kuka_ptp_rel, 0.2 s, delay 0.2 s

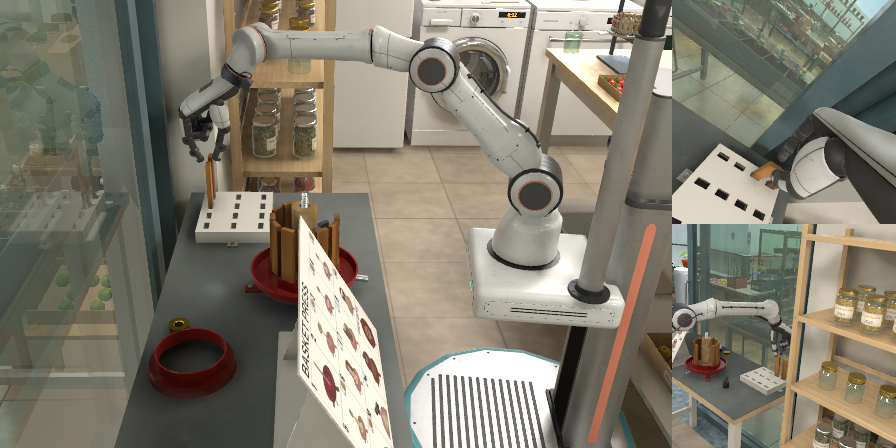R joints 9 39 56 -6 62 -38, 834 -64 172, -5 -1 -100, 99 14 -5, 6, tips 21 46 177, 22 87 179, 9 62 105, -14 57 94, -31 56 84. Torso joints 390. Base. Camera 388 1469 870, 7 -87 -49, -99 -10 2

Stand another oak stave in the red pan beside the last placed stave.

PTP_REL {A1 -0.04, A2 0.16, A3 0.98, A4 0.59, A5 -1.36, A6 0.15}
GRIP(0.0)
SET_thumb({thumb_x 0.1, thumb_y 2.1, thumb_z 0.0})
SET_index({index_x 1.0, index_y -3.0, index_z -0.8})
